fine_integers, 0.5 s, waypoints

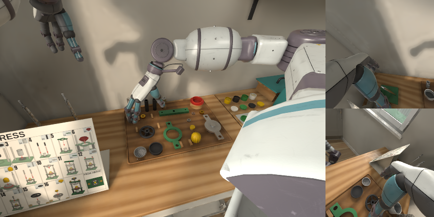R 515 -393 210, -5 -9 -99, 32 94 -10, 119, tips 21 -14 152, 30 130 154, 6 130 155. L 740 -260 455, 0 0 -100, -100 0 0, 119, tips 22 14 152, 30 -130 154, 6 -130 154. Base. Head -52 42. Camera 182 -66 637, 46 -59 -66, -79 -62 0
51503,-39299,20980,-5061,-30601,1470,11900,2127,-1357,15191,2995,12959,15360,574,13027,15451,73950,-25965,45524,22216,-22200,-4,11900,2155,1355,15194,2991,-12968,15357,581,-13020,15446,0,0,0,-9074,7256

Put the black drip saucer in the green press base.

49963,-38731,18343,-2706,-31254,-10,11900,2124,-1353,15192,2996,12954,15362,572,13022,15453,73911,-25971,45544,22218,-22202,-6,11900,2155,1355,15194,2991,-12968,15357,581,-13020,15446,-1,27,-3,-9069,7256
